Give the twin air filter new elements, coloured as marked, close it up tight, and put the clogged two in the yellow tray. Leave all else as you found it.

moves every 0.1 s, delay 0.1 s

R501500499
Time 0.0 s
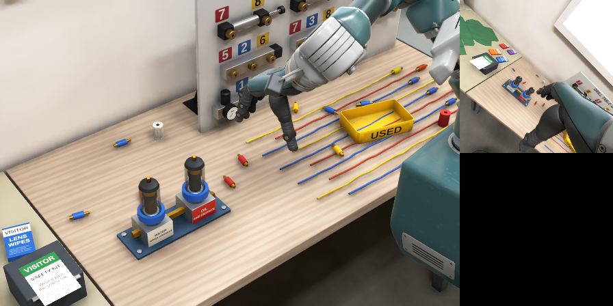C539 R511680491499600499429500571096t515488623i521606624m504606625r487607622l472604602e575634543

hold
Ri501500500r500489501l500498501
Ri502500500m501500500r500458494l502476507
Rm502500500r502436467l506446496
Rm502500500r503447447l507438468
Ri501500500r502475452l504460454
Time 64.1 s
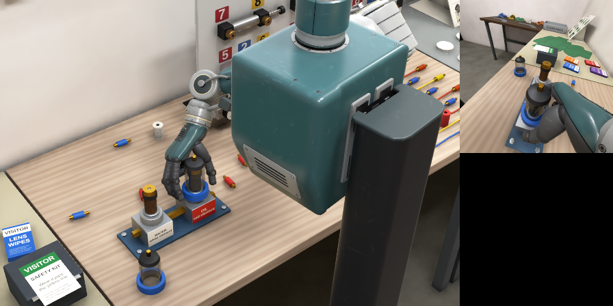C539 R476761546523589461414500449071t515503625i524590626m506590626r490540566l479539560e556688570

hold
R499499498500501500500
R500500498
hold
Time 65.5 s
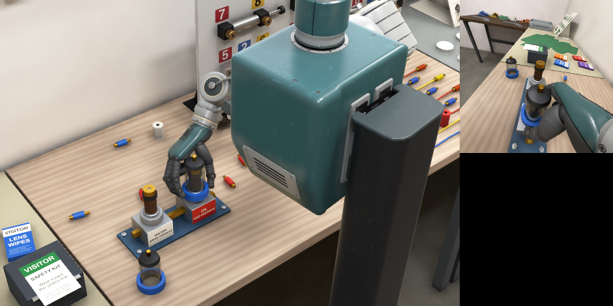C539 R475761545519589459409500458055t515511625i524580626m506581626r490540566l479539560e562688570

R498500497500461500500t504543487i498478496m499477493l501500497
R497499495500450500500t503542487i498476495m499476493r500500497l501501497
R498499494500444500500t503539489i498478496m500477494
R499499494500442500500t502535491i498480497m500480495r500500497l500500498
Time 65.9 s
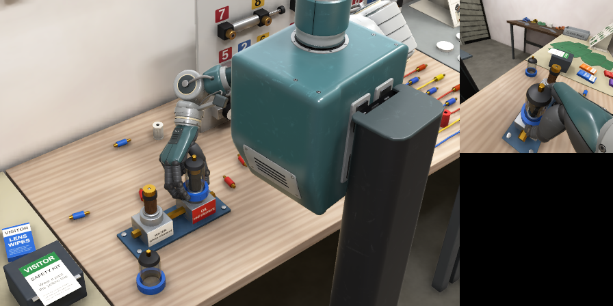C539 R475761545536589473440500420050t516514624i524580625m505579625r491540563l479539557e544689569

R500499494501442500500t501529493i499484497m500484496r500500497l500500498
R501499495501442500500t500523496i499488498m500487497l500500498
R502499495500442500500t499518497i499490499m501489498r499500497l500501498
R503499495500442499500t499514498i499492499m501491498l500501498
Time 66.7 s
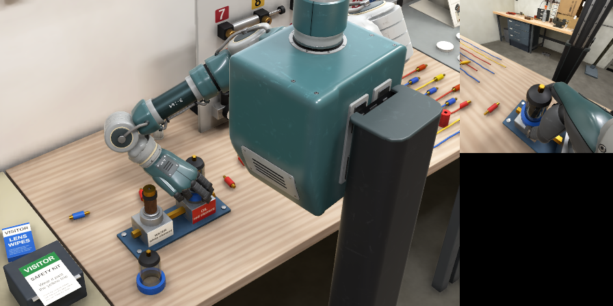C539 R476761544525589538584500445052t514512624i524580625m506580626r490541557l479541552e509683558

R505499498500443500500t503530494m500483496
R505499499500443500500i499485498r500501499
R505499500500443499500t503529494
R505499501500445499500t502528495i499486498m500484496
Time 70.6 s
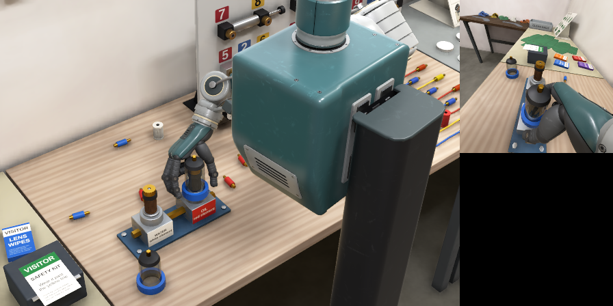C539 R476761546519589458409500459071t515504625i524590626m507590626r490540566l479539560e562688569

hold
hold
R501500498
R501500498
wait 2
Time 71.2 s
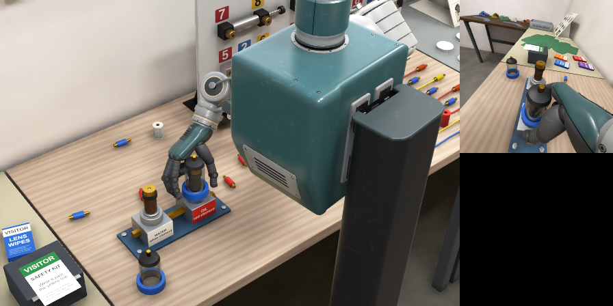C539 R476761545519589459409500458071t515504625i524590626m507590626r490540566l479539560e562688569

hold
Rt500505500i500496500m500495500
Rt500510500i500490500m500489500
Rt500511500i500489500m500488500
R500499498500499500500t500510500i500490500m500495500
R499499498500489500500t500498500i500500499m500500499
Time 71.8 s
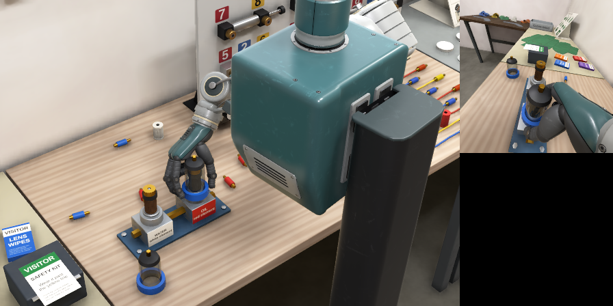C539 R476761545519589459409500458055t515512625i524582626m507582626r490540566l479539560e563688569

R499500498501476500500t501514498i499493499m500491497r500500499l500500499
R497500497501461500500t502531493i498484497m499482495r500500497l501500497
R497499495500450500500t503544486i498477496m499476493
R497499495500444499500t503542487r500500497
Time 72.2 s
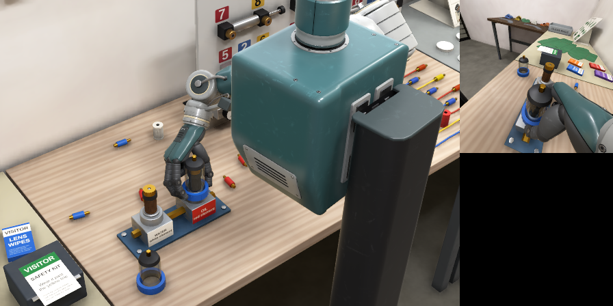C539 R476761545530589467426500433051t516514624i523580625m506581625r490540565l479539559e552689569

R498499494500442499500t502542487i499478496m500477494r500500497l501500497
R499499494500442500500t501538489i499480496m500479494
R500499494500442500500t500532492i499483498m500482496r500500497
R501499494501442500500t500526494i499487498m500486497r500500497l500500498
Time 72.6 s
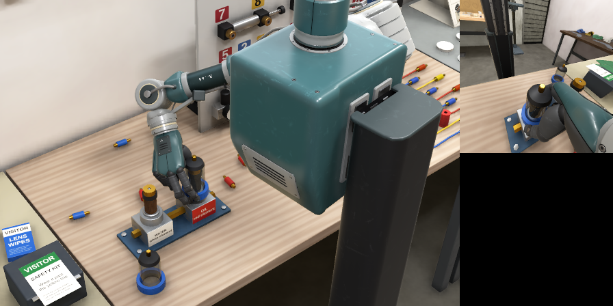C539 R476761544545589498496500400050t516514625i524579625m506579625r491540561l480539555e525688564

R502499494500442500500t499520496i499490499m500489498l500500498
R503499494500442500500t499516497i499492499m500491498r499501498
R504499495500442500500t499514498i499494499r499501498l500501498
R504499496500442500500t499515498i499493499
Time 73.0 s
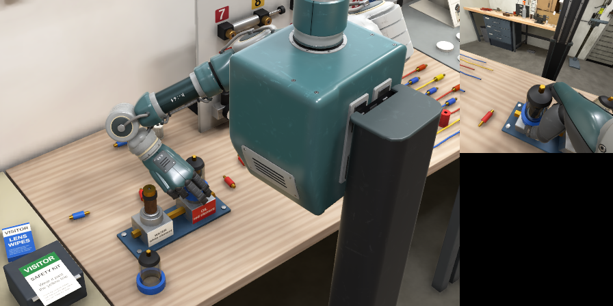C539 R476761544535589528562500422051t516513624i524579625m506580625r491540558l479539553e511685558

R505499496500442500500t500522497i499490499m500489498r500501499
R505499497500442500500t500527495i499488498m500486497r500502499l500501499
R505499498500442500500t501530494i499487498m500485497
R506499498500442500500
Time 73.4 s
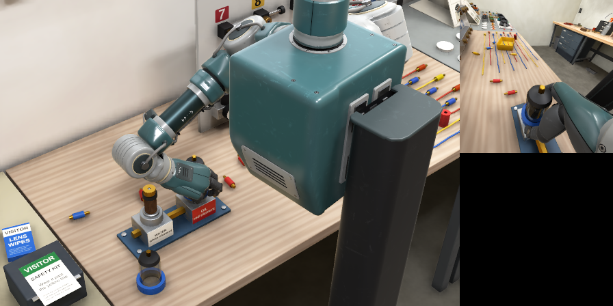C539 R476761544498589545600500503051t515513624i524579625m506579625r490541557l479540551e507680559

R506499499499444500500t501529494l500501500
R505499499499454499500t501527494m500486496r500501500e509486514
R504499498500467499500t500526495i498488498m500487497e512493512
R504499497500482500500t500525496i498489499e509498507
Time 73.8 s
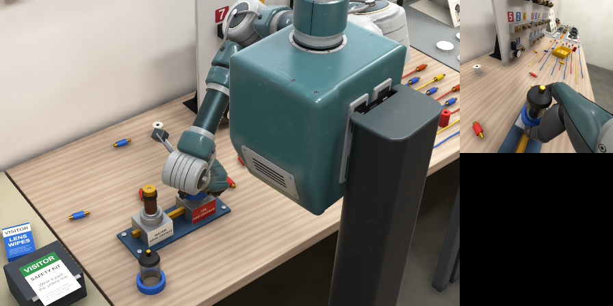C539 R476761544468589532571500571051t515513624i524578625m507579626r490542556l478542551e508672564

Rt499524496m499488497
Rt499523496i499490498
R502499497499500500500t499522496i499490498m499489497
Rt499521497
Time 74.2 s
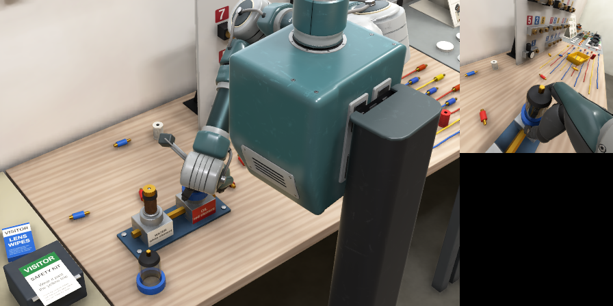C539 R476761544463589527558499581051t516513624i524579626m506579626r490543556l478542551e510672565

Rt499522497i499490499
Rt499518498i499492499m500491498
Rt500506500i500497500m500497500
Rt500499500i500501500m500501500
Ri500501500m500501500
R502499497500503500500t500499500i500502500m500502500
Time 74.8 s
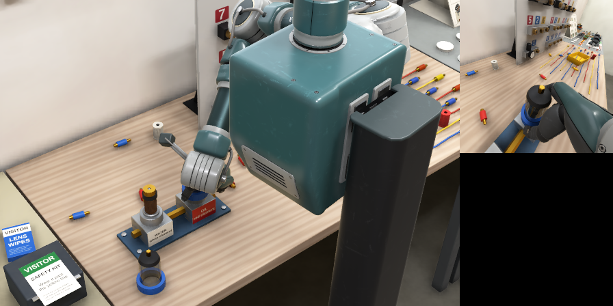C539 R476761544463589526558500582054t517511625i524580626m506581626r490543556l478542551e510671565

R501500497500512500500t499498500i500502500m500502500
R499500496500524501500t499495500i500506500m500505500r500499501l500499501
R497500496500539501500t499492499i500508500m500508500r500500503l500500503
R496500497500551500500t499494500r500499504l501498505
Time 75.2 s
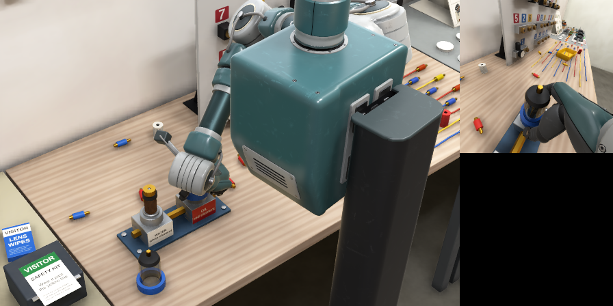C539 R477761544470589534575500567062t516507625i524584626m506584626r490542557l478541551e510674564

R495500497500556500500t499497500r500497505l500499503e497520486
R495500498500557500500r500497504l501498505e493509489
R495500499500557500500t500501500r500498504e490499493
R495500500500557500500r500500502l501499503e496499497
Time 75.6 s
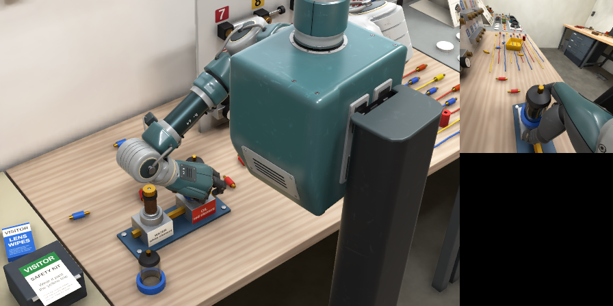C539 R476761543503589545600500493071t515503625i524589626m506590626r490540562l478540557e508681558

R496500501501557500500r500500502l500500502
R497500502500557500500r500500502
R498500503500557501500
R499500504501557501500r500501501
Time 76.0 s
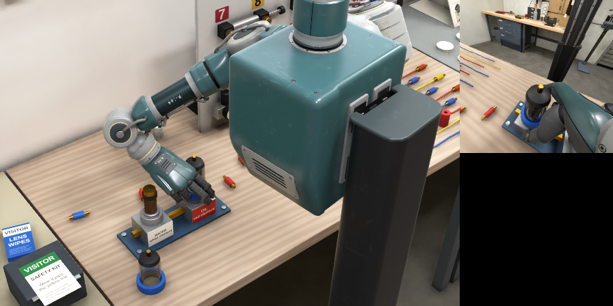C539 R475761544535589528563500423071t515504625i524589626m506590626r490539565l478539559e509683558

R499500504501557500500
R500500504500557500500
R501500503500556501500
R503500503501556501500
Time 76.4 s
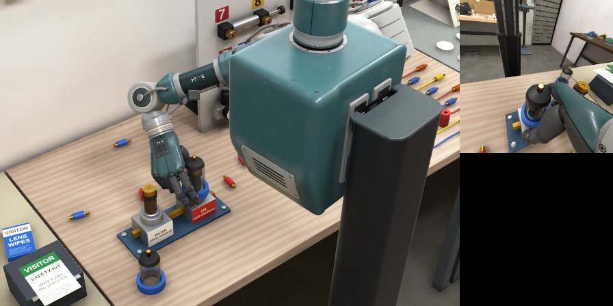C539 R475761545545589494487500401071t515504625i524589626m506590626r490540566l478539560e523686565

R504499502501557500500
R504499501501556500500
R503499500500546501500
R502499499500534501500
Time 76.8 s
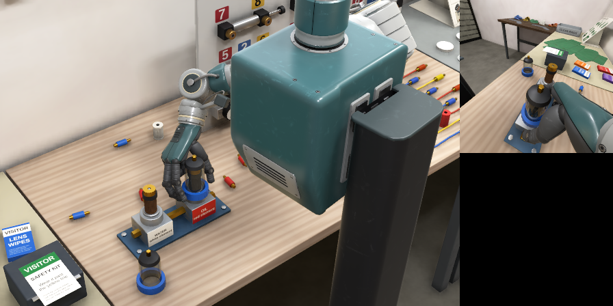C539 R476761545529589464421501439071t515504625i524589626m506590626r490540566l478539560e550687571

R501500498500518501500
hold
hold
R500499498
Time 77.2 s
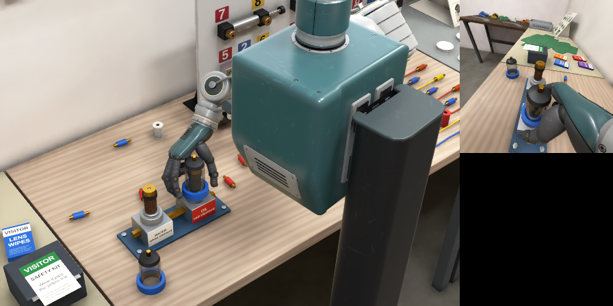C539 R476761545519589458409500459071t515504625i524589626m506590626r490540566l478539560e562686571

R501499498501500500500
R501499498
Rt500505500i499495500m500495500
Rt500510500i499489500m500489500
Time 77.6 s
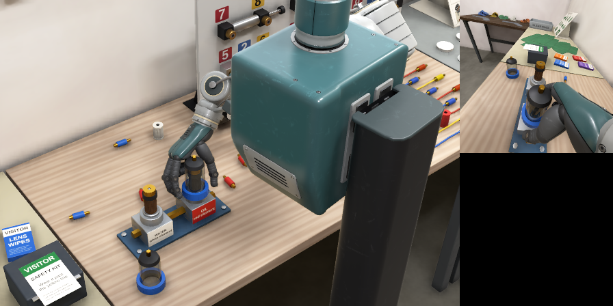C539 R476761545519589459409500459070t515504625i524589626m506590626r490540566l478539560e562686571

Rt500511500i500488500m500488500
Rt500510500i500496500m500495499
R500500499500494500500t500498500i500501500m500500499
R500500498500483500500t501515498i499493499m500491497r500500499l501500499
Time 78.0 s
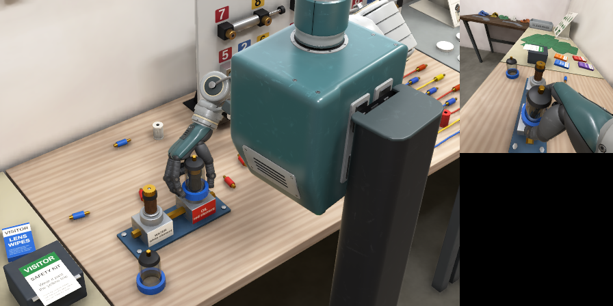C539 R476761545519589459409500458054t515512625i524581626m506582626r490540566l478539560e562686571

R498500497500468500500t502531493i499482497m500482495r500500497l501500497
R497500496500454500500t503544486i498475495m499476493
R497499495500446500500t503541487i498477496r500500497
R497499495500443500500m499477494r500500497l500500498
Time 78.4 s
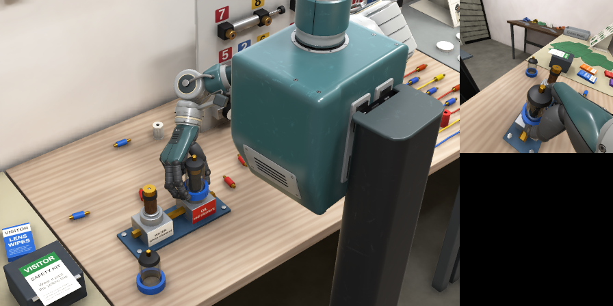C539 R476761545536589473440500420050t516515624i524579625m506580625r490540563l479539557e548687570

R498499494500442500500t501537489i499480496m500479495l500500498
R499499494501442500500t500532492i499483497m501482496r500500497l501501498
R501499494501442500500t499525495i499486498m501486497r500500497l501501498
R502499494500442500500t498520497i499490499m500489498l500501498
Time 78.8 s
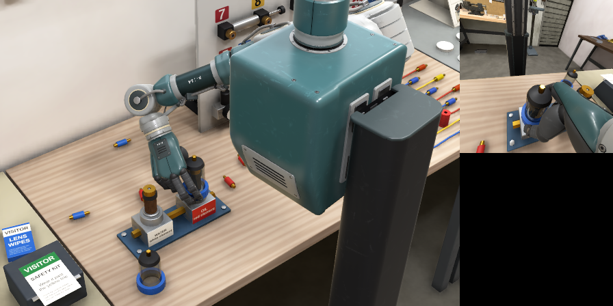C539 R476761544544589507517500401050t517514625i524579625m506580625r491540560l479540555e522685564

R503499495500442500500t498515498i499492499m500491498r499501497l500500498
R503499495500442500500t498513498i499494499m500493499l500500498
R504499495501442500500l500501498
R504499496500443500500t499520497i499491499m500490498r500501499
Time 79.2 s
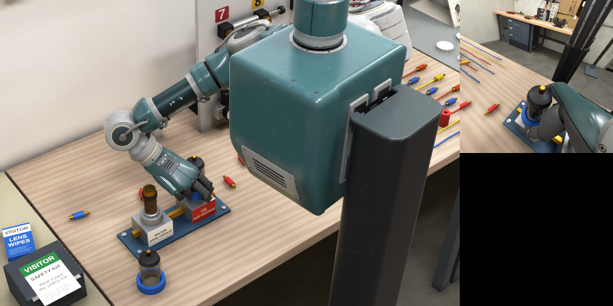C539 R476761544525589537583500445052t516513624i524579625m506580625r490541557l479540552e509682559

R505499497500443500500t500528495i499487499m500486497r500502499l500501499
R505499497500442500500t500530494i499485498m500484496
R506499498500442500500
R506499499500443500500t500528494i499487497m500485496
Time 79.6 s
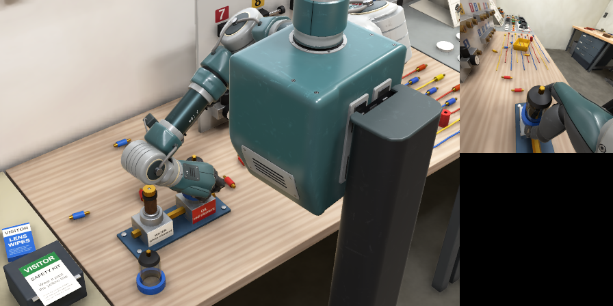C539 R476761544489589544597500523051t516513624i524578626m506579625r490543556l478542551e506677559

R506499499499449499500t500527495i499488498m500486497e507485513
R505499499499460499500t500526495m500487497e510490512
R504499498499474500500t500525495i499489498m500488497
R503499497500488500500t499524495
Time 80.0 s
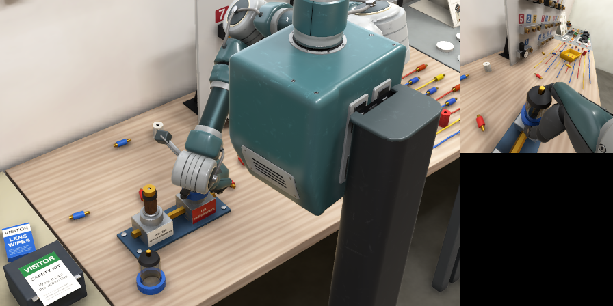C539 R476760544465589528563500578051t516512625i524578625m507579625r490543556l478542551e508671564

Rt499523496i499490498
Rm500489497
Rt499522496
Rt499511499i499495500m500494499
Rt499500500i500499500m500499500
Rt500499500i500501500m500501500
Rt500499500i500501500m500502500
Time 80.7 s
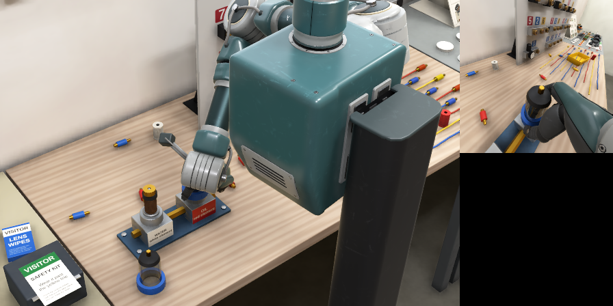C539 R476760544463589526558499582053t517511625i524579626m507580626r490543556l478542551e508669565

R501500496499507500500t499499500i500502500m500502500
R500500496499518500500t499498500i500503500m500503500
R498500496500532501500t498493500i499509500m500507500r500500503l500499503
R497500497501546501500i499510500m500508500r500499504
